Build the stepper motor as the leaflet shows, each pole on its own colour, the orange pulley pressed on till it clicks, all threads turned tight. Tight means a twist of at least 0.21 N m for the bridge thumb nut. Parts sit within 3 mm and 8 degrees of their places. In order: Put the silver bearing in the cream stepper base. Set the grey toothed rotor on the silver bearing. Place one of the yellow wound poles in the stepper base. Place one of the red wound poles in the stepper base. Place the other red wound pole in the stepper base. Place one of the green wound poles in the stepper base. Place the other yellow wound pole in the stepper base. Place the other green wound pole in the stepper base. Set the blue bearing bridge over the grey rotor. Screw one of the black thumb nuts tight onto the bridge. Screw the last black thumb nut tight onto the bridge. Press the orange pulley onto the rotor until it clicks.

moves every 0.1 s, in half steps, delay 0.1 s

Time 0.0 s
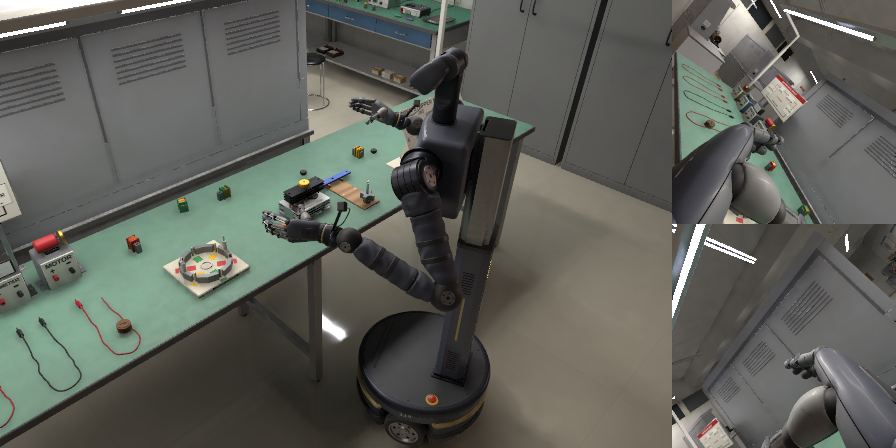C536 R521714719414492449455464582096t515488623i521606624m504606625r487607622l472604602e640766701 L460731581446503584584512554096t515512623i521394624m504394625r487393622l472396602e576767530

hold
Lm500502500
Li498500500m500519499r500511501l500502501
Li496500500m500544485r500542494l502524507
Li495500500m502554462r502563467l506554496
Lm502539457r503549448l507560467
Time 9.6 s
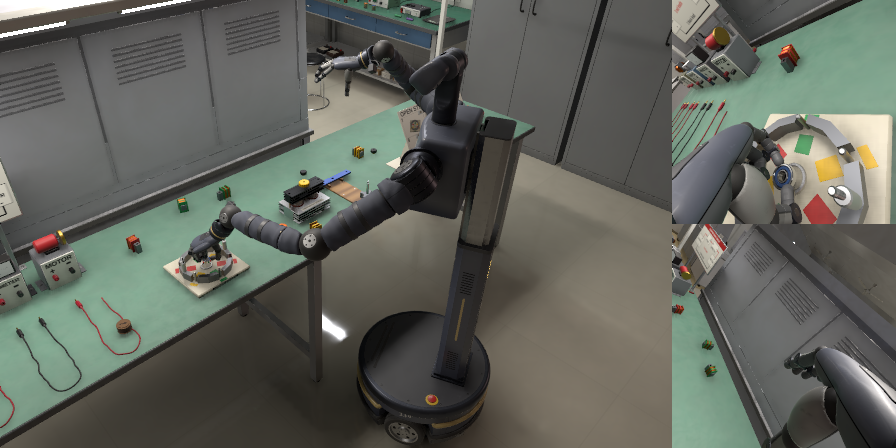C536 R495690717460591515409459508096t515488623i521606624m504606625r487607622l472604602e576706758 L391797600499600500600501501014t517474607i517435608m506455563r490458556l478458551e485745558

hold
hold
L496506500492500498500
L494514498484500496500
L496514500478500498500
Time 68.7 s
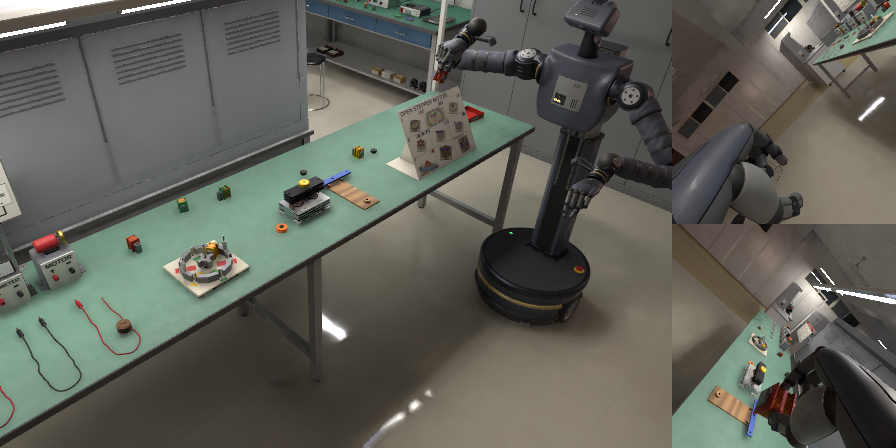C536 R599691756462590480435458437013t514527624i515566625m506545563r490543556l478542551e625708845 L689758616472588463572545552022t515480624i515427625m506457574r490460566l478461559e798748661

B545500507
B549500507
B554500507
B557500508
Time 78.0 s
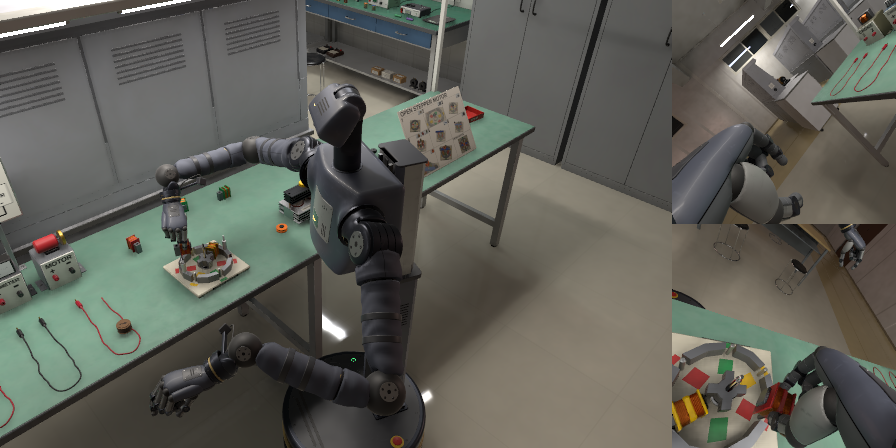C536 R377777597500600500528500404013t515527624i515566625m506545563r490543556l478542551e430727666 L409758429461588474586545525022t515480624i515427625m506457574r490460566l478461559e525748434

R502518498
R500516500
R500514500
R502514500
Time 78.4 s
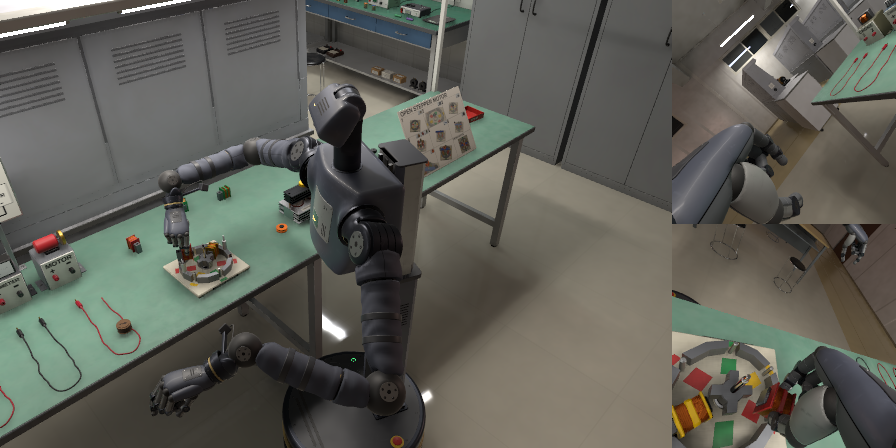C536 R378781597501600500527500404013t515527624i515566625m506545563r490543556l478542551e430729666 L409758429461588474586545525022t515480624i515427625m506457574r490460566l478461559e525748434

R502516500
R500520500
R500522500
R500522500
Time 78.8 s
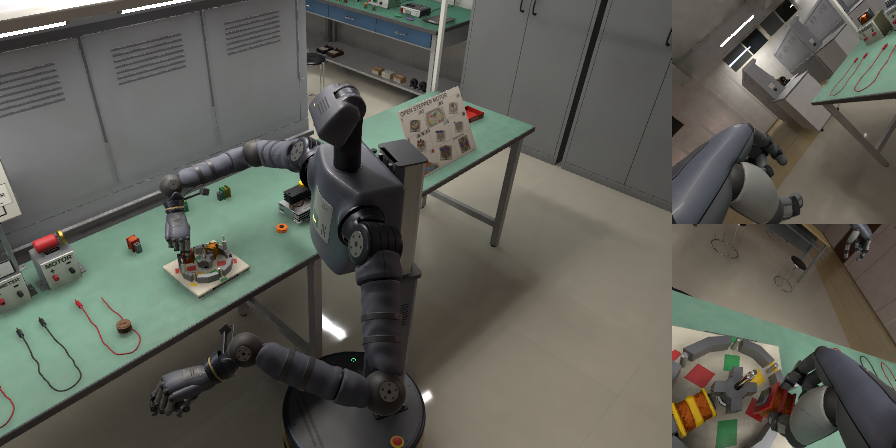C536 R378786597501600500527500404013t515527624i515566625m506545563r490543556l478542551e430731665 L409758429461588474586545525022t515480624i515427625m506457574r490460566l478461559e525748434

R500520500
R500518500
R502516500
R502510500
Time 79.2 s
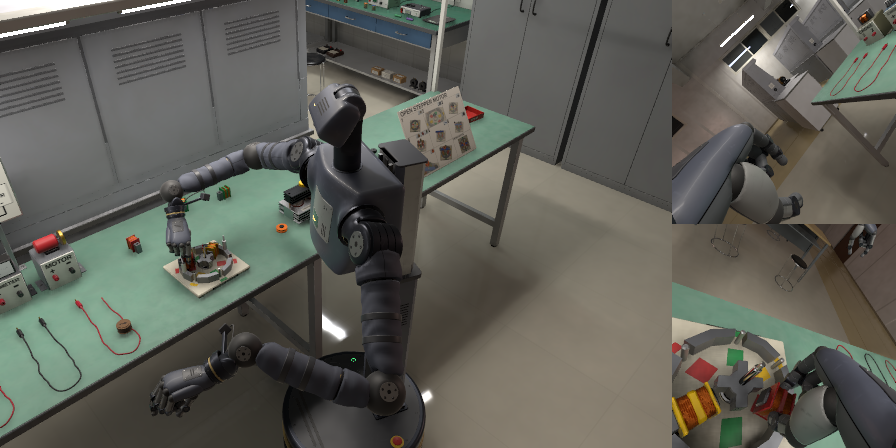C536 R378790597501600500527500404013t515527624i515566625m506545563r490543556l478542551e430732664 L409758429461588474586545525022t515480624i515427625m506457574r490460566l478461559e525748434

hold
hold
Rt503530488i505470487
Rt501511497i502489497
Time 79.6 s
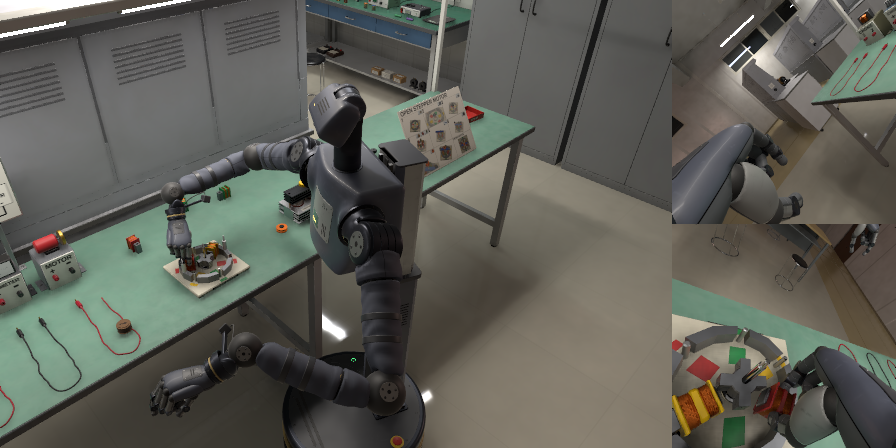C536 R378792597501600500527500404014t515527624i515566625m506545563r490543556l478542551e431733664 L409758429461588474586545525022t515480624i515427625m506457574r490460566l478461559e525748434

R500496500t500499500i500501500
Rt500498500i499502500
R500496500t500497500i499503500
R500496498t500497500i499503500
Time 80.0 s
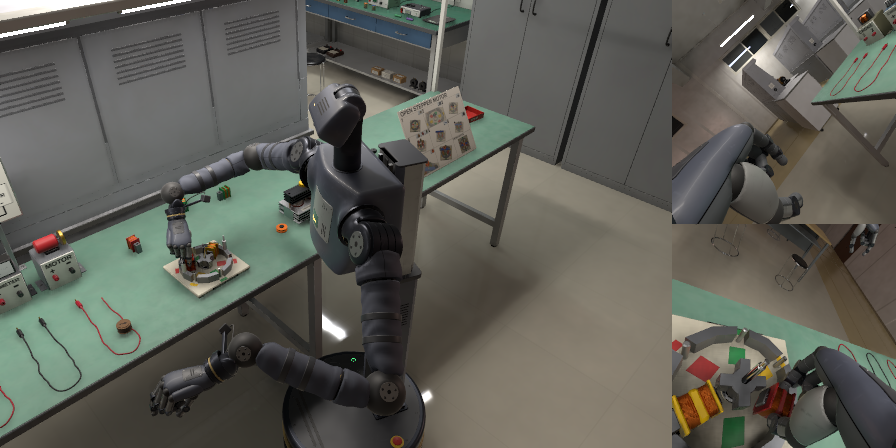C536 R378791597501600500527500404018t515524624i515569625m506545563r490543556l478542551e431732664 L409758429461588474586545525022t515480624i515427625m506457574r490460566l478461559e525748434

R500494500t500495500i500505500m500499505r500499502l500499504
R500488500t500497500i500502500m500498507r500498506l500499503
R500472500m500498507r500499504l501498505
R502458500m500500506l500500503
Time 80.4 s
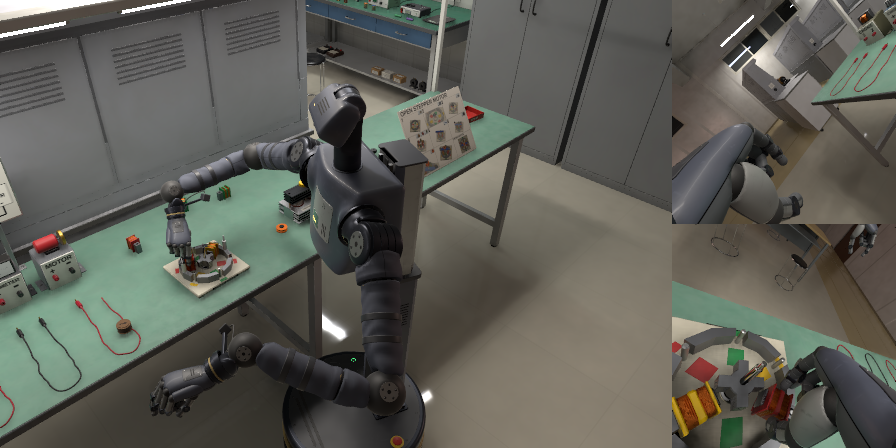C536 R378789596501600500527500404023t514520624i515573625m506544568r490541560l478541554e430731665 L409758429461588474586545525022t515480624i515427625m506457574r490460566l478461559e525748434

R502454502m500500504r500500502l500500503
R498456502500502502500t501501500l500500502
R482470516500512514500m500500502r500500502
R462486532500524528500r500500502l500500501
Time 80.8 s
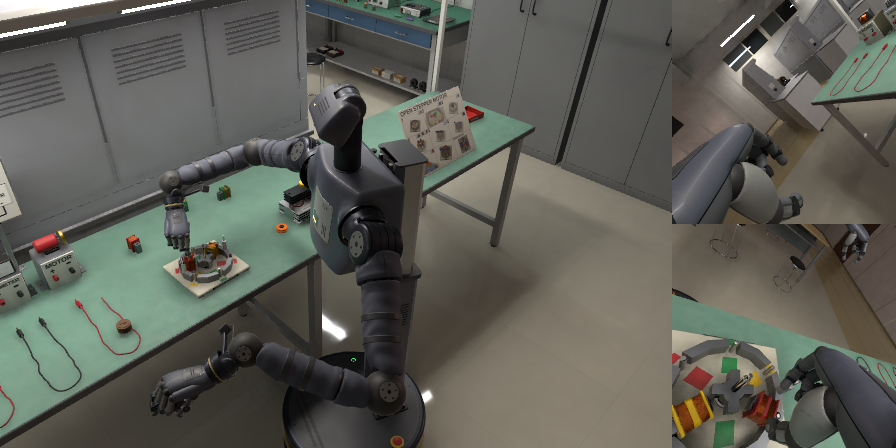C536 R378780597500600500526500403023t515520624i515573625m506543573r490541562l478540557e430728666 L409758429461588474586545525022t515480624i515427625m506457574r490460566l478461559e525748434

R448490542498534536500r500500502l500500501
R436484548496538540500r500500502
R424480548496542532500e522460526
R416478546494544520500r500499501l501499501
